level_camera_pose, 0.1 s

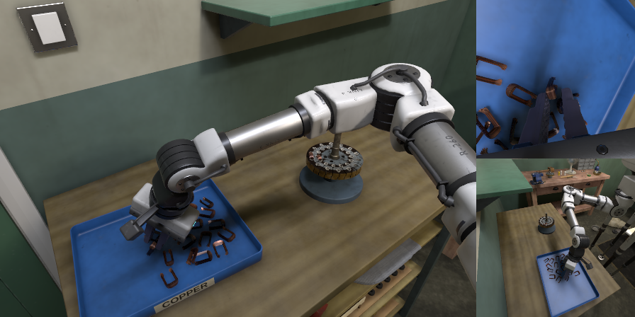R -188 480 406, -40 91 14, -86 -42 29, 17. Base. Camera 522, -3 58 81, 100 5 0
R453620351460591514414458529017 B500500500

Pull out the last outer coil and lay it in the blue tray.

hold
